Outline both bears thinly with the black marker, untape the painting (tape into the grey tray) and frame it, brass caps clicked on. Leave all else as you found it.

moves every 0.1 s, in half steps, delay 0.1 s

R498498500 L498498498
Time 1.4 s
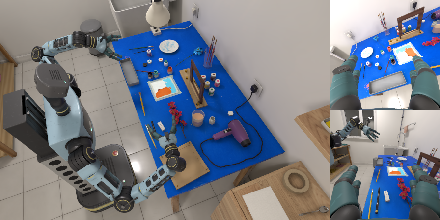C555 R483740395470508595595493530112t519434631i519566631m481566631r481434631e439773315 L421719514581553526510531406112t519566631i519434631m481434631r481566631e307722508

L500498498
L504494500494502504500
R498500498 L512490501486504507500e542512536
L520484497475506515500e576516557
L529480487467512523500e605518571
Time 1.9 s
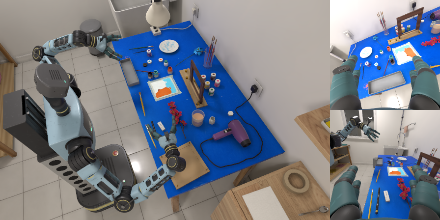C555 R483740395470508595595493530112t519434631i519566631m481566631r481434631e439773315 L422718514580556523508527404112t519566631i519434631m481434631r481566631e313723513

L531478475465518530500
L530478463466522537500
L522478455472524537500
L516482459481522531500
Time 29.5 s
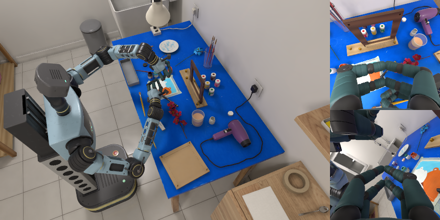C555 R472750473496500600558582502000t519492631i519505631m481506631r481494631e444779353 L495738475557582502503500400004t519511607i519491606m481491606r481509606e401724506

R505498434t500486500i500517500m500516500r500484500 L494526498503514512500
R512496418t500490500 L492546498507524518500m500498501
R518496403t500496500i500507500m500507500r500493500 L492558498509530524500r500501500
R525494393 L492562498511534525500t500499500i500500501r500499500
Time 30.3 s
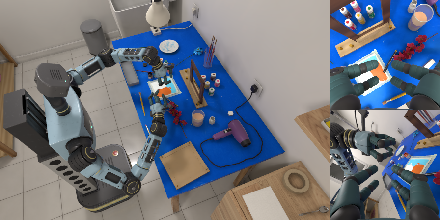C555 R479749443497501600558582501027t519478631i519522631m481522631r481478631e440780330 L493753474537593496475506403022t519519609i519481609m481481609r481519609e405727502

R535494381 L492562498511532527500i500501500
R535494383 L490562498511534527500
R533492385 L490564498511534527500
R531492391 L490564498509532526500
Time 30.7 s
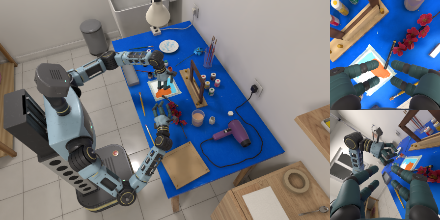C555 R485749424496501600558582501026t519479631i519521631m481521631r481479631e435778319 L492764474522597495456506410020t519518609i519482609m481482609r481519609e409729497

R528494401 L492562498509532524500
R523494423 L492562498509530524500
R514496453 L492564498509528520500
L492566498507522516500
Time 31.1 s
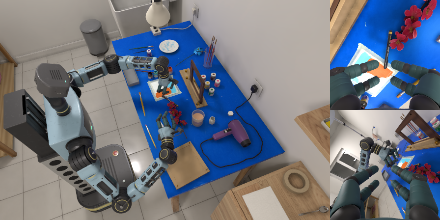C555 R489748409496501600558582502025t519479631i519521631m481521631r481479631e433777314 L490774473507600498440502420020t519518609i519482609m481482609r481519609e413732491

L494562500506514510500e513514477
L496550500502508506500
L496530502
hold
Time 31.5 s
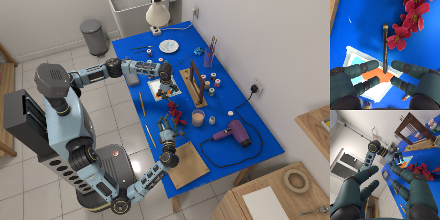C555 R490748407496501600558582502025t519479631i519521631m481521631r481479631e433777313 L490784473500600500433500426020t519518609i519482609m481482609r481519609e414734488

hold
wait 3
R496498502
R496498504
hold
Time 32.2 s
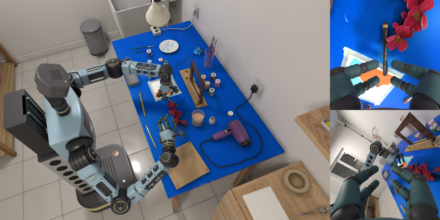C555 R490748407496501600558582502025t519479631i519521631m481521631r481479631e433777313 L490785473500600500433500426020t519518609i519482609m481482609r481519609e414734488

hold
hold
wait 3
L496516502
L498534502
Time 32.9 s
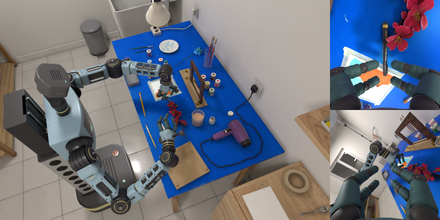C555 R490748408496501600558582502025t519479631i519521631m481521631r481479631e433777314 L490786473500600500433500426020t519518609i519482609m481482609r481519609e414734488

L498548502
L498550500
L496544500
L496534500
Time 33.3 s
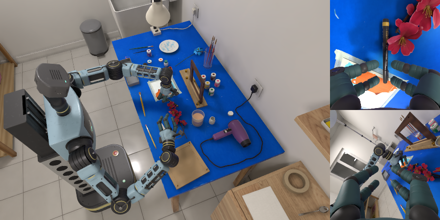C555 R490748408496501600558582502025t519479631i519521631m481521631r481479631e433777314 L490794473500600500433500426020t519518609i519482609m481482609r481519609e414738488

L496522500
hold
hold
hold
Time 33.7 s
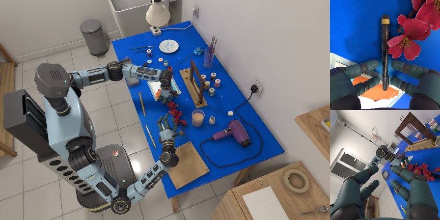C555 R490748408496501600558582502025t519479631i519521631m481521631r481479631e433777314 L490796473500600500433500426020t519518609i519482609m481482608r481519609e414739487

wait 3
L498502500
hold
Lm500499501
L498500502t500495500i500505500m500504501r500495500
hold
Lt500495500i500505500m500504501
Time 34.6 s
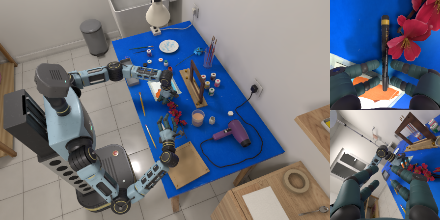C555 R490748408496501600558582502025t519479631i519521631m481521631r481479631e433777314 L490797473500600500433500426014t519515609i519485609m481485608r481516609e414739487

Lt500495500i500505500m500504501r500495500
Lt500495500i500505500m500504500r500495500
Lt500495500i500505500m500505500
Lt500499499i500502498m500502499r500498499
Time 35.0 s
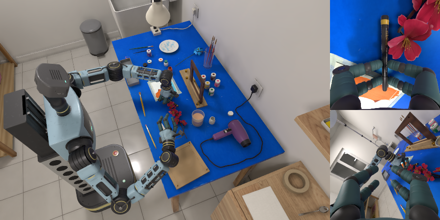C555 R490748407496501600558582502025t519479631i519521631m481521631r481479631e433777314 L490796473500600500433500426006t519510610i519488610m481488609r481512609e414739487

L496502500t500498497i500506495m500505496r500495496
Lt500495495i500509492m500508493r500492493
hold
Li500507495
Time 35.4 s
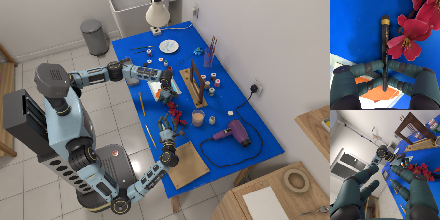C555 R490748408496501600557582502025t519479631i519521631m481521631r481479631e433777314 L490797473500600500433500426004t519510608i519490608m481490607r481511608e414740487

L498500502
L498502502m500507496
hold
hold
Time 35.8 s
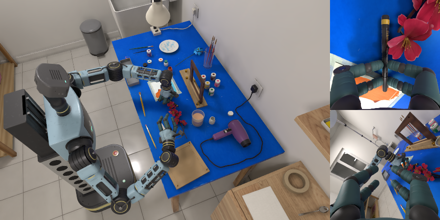C555 R490748407496501600558582502025t519479631i519521631m481521631r481479631e433777314 L490797473500600500433500426004t519510608i519490608m481490608r481511608e414740487

hold
hold
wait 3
L500490504
L504474508
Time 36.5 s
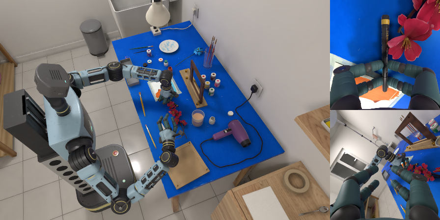C555 R490748408496501600558582502025t519479631i519521631m481521631r481479631e433777314 L490797473500600500433500426004t519510608i519490608m481490608r481511607e414740487

L506452510
L500434506500502500500
L476434495500510500500
L449444484500518500500
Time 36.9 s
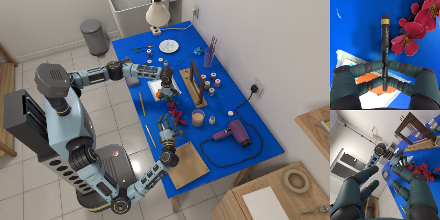C555 R490748408496501600558582502025t519479631i519521631m481521631r481479631e433777314 L490789474500600500433500426004t519510608i519490608m481490608r481511607e414736488

L423466477500526500500
L407482472500532500500e453506572
L401492468500536502500
L399498467500536502500
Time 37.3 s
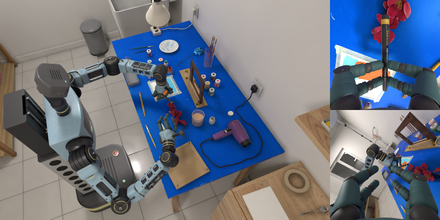C555 R490748408496501600558582502025t519479631i519521631m481521631r481479631e433777314 L479784471501600500422501437004t519510608i519490608m481490608r481511607e406736500

L405510468500534502500
L417524472500528502500
L441540479500520502500
L466548488
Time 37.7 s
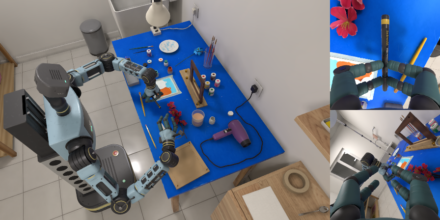C555 R490748408496501600558582502025t519479631i519521631m481521631r481479631e433777314 L465785466501600501412501452004t519510608i519490608m481490608r481511607e400739507

L484538495498506502500
hold
hold
L498500500
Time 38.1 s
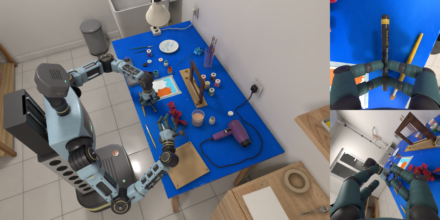C555 R490748408496501600558582502025t519479631i519521631m481521631r481479631e433777314 L462791465500600500411500455004t519510608i519490608m481490608r481511607e398742507

hold
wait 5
L498512500
L498524500
L498532500
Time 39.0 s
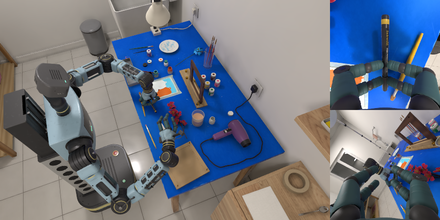C555 R490748408496501600558582502025t519479631i519521631m481521631r481479631e433777314 L462792465500600500411500455004t519510608i519490608m481490608r481511607e398742507

L498532500t500496497i500505497m500505496r500495497
L498522500t500499499i500502499m500502499r500498499
Lt500501500i500499500m500499500r500501500
Lt500503500i500497500m500497500r500503500
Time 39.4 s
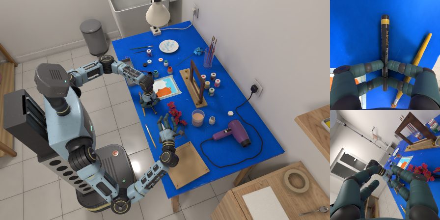C555 R490748408496501600558582502025t519479631i519521631m481521631r481479631e433777314 L462797465500600500411500455005t519511608i519489608m481489608r481512608e398744507

Lt500505500i500495500m500495500r500505500
Lt500507500i500493500m500493500r500507500
Lr500505501
Lt500503501m500497501
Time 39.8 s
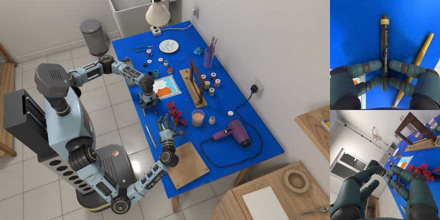C555 R490748408496501600558582502025t519479631i519521631m481521631r481479631e433777314 L462797465500600500411500455017t519517608i519484608m481483608r481517608e398744507

Li500499501
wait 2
L500498498
L502498492
L507496482
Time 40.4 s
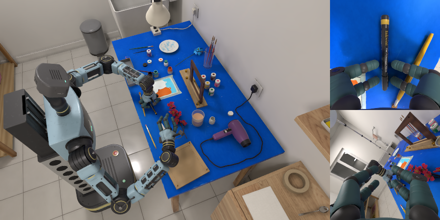C555 R490748408496501600558582502025t519479631i519521631m481521631r481479631e433777314 L462797464500600500411500455021t519518609i519482609m481482609r481519609e398744507

L511496474
L515496467
L518498465
L513500469500500500500
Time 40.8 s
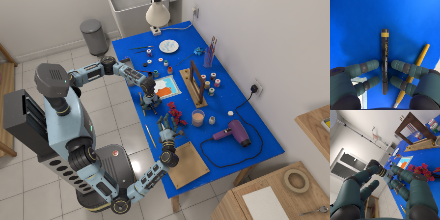C555 R490748408496501600558582502025t519479631i519521631m481521631r481479631e433777314 L465796459500600500411500455021t519519609i519482609m481482609r481519609e402744503

L509500476
hold
L502498494
hold
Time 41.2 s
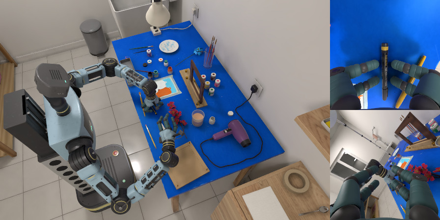C555 R490748408496501600558582502025t519479631i519521631m481521631r481479631e433777314 L466797456500600500411500455021t519519609i519482609m481482609r481519609e404744501

hold
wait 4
L498502500
L498504500
L498506500
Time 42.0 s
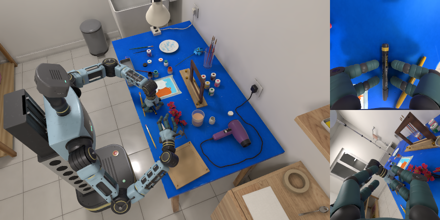C555 R490748408496501600558582502025t519479631i519521631m481521631r481479631e433777314 L466797456500600500411500455021t519519609i519482609m481482609r481519609e404745501

L496506502
L496508502
Li500499500
L498506502t500495500i500505500m500505500r500495500
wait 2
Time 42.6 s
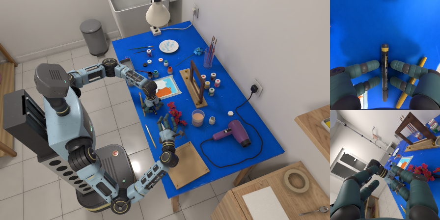C555 R490748407496501600558582502025t519479631i519521631m481521631r481479631e433777314 L466797456500600500411500455014t519515608i519485608m481485608r481516608e404745501

Lt500496501i500504501m500504501r500496501
Lt500496501i500504501m500504501r500496501
Lt500496501i500504501m500504501r500496501
L498506500t500500501i500500501m500500501r500500501
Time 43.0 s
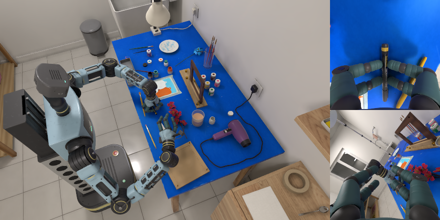C555 R490748407496501600558582502025t519479631i519521631m481521631r481479631e433777314 L466797456500600500411500455006t519511609i519488609m481489609r481512609e404745501

Lt500496497i500507495m500507495r500493495
Lt500491492i500514488m500513488r500487488
Lt500488489i500518483m500518483r500482483
Lt500489491i500516486m500516486r500484486
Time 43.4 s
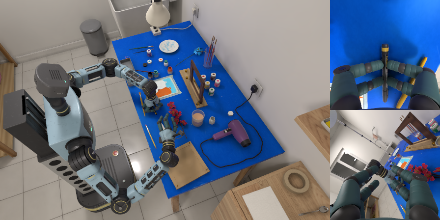C555 R490748408496501600558582502025t519479631i519521631m481521631r481479631e433777314 L466797456500600500411500455003t519510607i519491607m481491607r481510607e404745501

Lm500515488
Lt500490493i500515488r500485488
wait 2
L498484500498494498500
L498464500496486494500
L502444500494478490500
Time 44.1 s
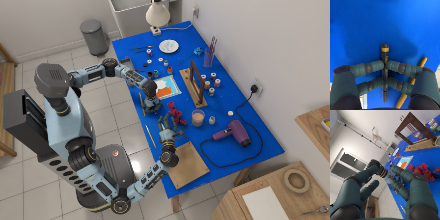C555 R490748408496501600557582502025t519479631i519521631m481521631r481479631e433777314 L466796456501600499412500453003t519509607i519491607m481491607r481510607e404744501

L506432498493474486500
L512428497491468484500
L518426495489464481500
L522426495489460481500
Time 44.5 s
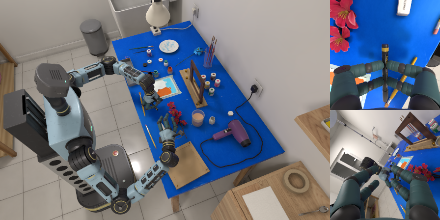C555 R490748408496501600558582502025t519479631i519521631m481521631r481479631e433777314 L468784456510599496421505438003t519509607i519491607m481491607r481510607e402742503

L524424493487460479500
L526426491487460479500
L526426491487460479500
L526426491489460479500e504474500
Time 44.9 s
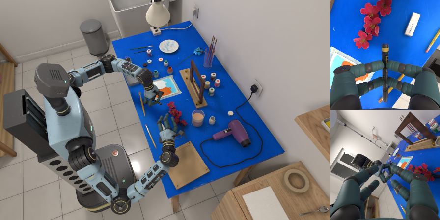C555 R490748408496501600558582502025t519479631i519521631m481521631r481479631e433777314 L473772454523597492439508422003t519509607i519491607m481491607r481510607e403739504

L524426491489460477500
L524426491489458477500
L524426491487458477500
L526426491487460479500
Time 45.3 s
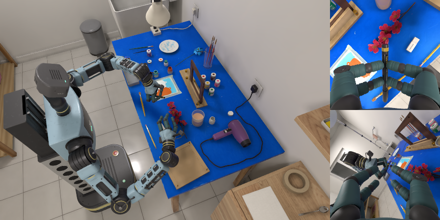C555 R490748408496501600558582502025t519479631i519521631m481521631r481479631e433777314 L478760453536593493460509409003t519509607i519491607m481491607r481510607e404734504

R494498506 L526426491487460479500
R475496529 L526428491487460479500
R451494558 L524428491489460479500
R434494579 L522434493489462479500
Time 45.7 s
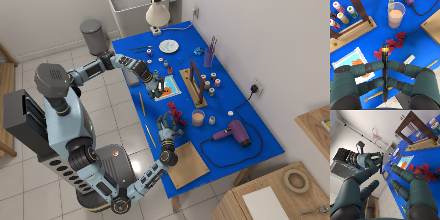C555 R487747411496501600557582502025t519479631i519521631m481521631r481479631e433777314 L483748451548588496483505402003t519509607i519491607m481491607r481510607e406731501

R428492587502502500500 L520438493491466482500
R428492589e501508512 L516450495493472484500e511474486
R432492587e515504523 L512460495495478488500
R440492581 L506474496496486492500
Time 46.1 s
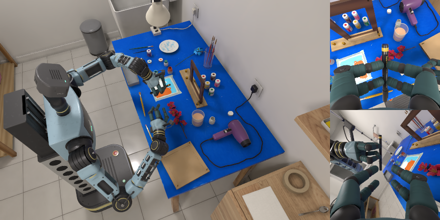C555 R476746426497500600557582502025t519479631i519521631m481521631r481479631e433778317 L487739450556583501500501400003t519509607i519491607m481491607r481510607e408726499

R453494576 Lt500490492r500484486
R467496567 L500494500
R480498555
R488498536
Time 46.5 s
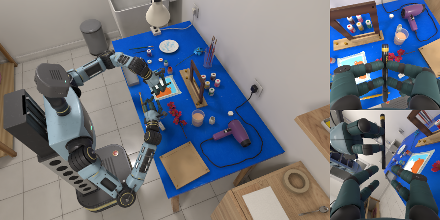C555 R470746437497499600557582502025t519479631i519521631m481521631r481479631e437779322 L487737450557582502504500400003t519509607i519491607m481491607r481510607e408726498

hold
hold
hold
hold
hold
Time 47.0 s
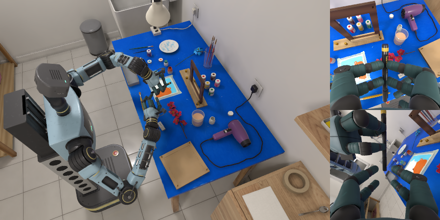C555 R469746439497500600557582502025t519479631i519521631m481521631r481479631e438779324 L487737450557582502503500400003t519509607i519491607m481491607r481510607e408726498

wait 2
R497498520
R496498540
R498496550
R496498546
R497498528
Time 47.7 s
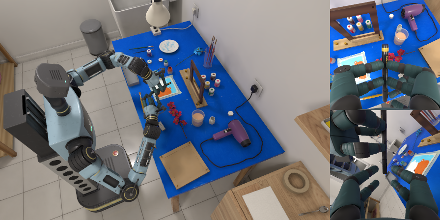C555 R469745445497499600557582502025t519479631i519521631m481521631r481479631e440779330 L487737450557582502504500400003t519509607i519491607m481491607r481510607e408726498

hold
hold
Rt500504500i500496500m500495500r500505500
hold
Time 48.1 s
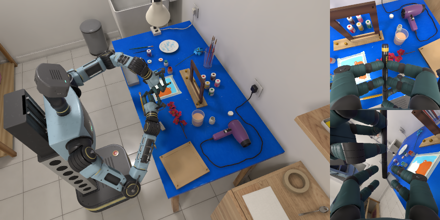C555 R469745448497500600557582502024t519480631i519520631m481521631r481479631e441779331 L487737450557582502503500400003t519509607i519491607m481491607r481510607e408726498

Rt500504500i500496500m500495500r500505500
Rt500504500i500496500m500495500r500505500
Rt500504500i500496500m500495500r500505500
Rt500504500i500496500m500495500r500505500
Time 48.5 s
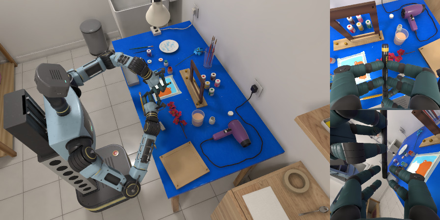C555 R469745448497500600557582502014t519485631i519515631m481514631r481486631e441779331 L487737450557582502503500400003t519509607i519491607m481491607r481510607e408726498

Rt500504500i500496500m500495500r500505500
Rt500504500i500496500m500495500r500505500
Rt500499500i500496500m500495500r500505500
Ri500501500m500495500r500505500
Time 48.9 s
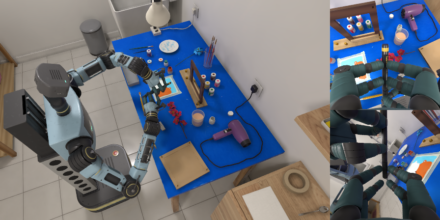C555 R469745448497500600557582502009t519488631i519512631m481509631r481491631e441779331 L487737450557582502503500400003t519509607i519491607m481491607r481510607e408726498

Rt500501500i500499500m500497500r500503500
Rt500505499i500494498m500496498r500504498
Rt500508497i500489496m500491495r500509495
Rt500509496i500486494m500488493r500512493
Rm500489494r500511494
Rt500508497
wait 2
Rt500512495i500481491m500484491r500517491
Rt500515493i500477488m500480488r500520488
R496500500r500521488
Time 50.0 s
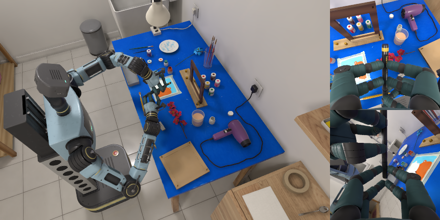C555 R469745448497500600557582502005t519489630i519510631m481505630r481495630e441779331 L487737450557582502503500400003t519509607i519491607m481491607r481510607e408726498

R492502500m500480488
R490504502
R488506501
R486506501
R486508499
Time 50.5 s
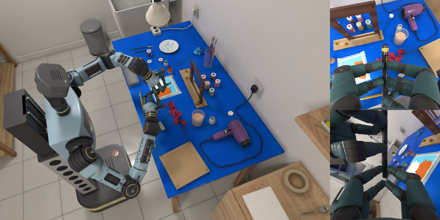C555 R468746448497499600558582502005t519489630i519510631m481505630r481495630e440780330 L487738450557582502503501400003t519509607i519491607m481491607r481509607e408726498

R484508499
R490504500
R492502500
hold
